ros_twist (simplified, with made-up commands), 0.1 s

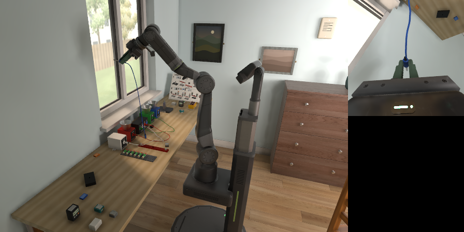R 531 117 647, 74 18 -65, -53 75 -39, 14. Base. Camera -175 1200 870, 32 -86 -40, -94 -35 1

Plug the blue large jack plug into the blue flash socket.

twist: {linear: {x: 0.000, y: 0.000, z: 0.000}, angular: {x: 0.00, y: 0.00, z: 0.00}}
gripper: {position: 0.000}
cmd_vel: {linear: {x: 0.001, y: -0.301}, angular: {z: 0.00}}
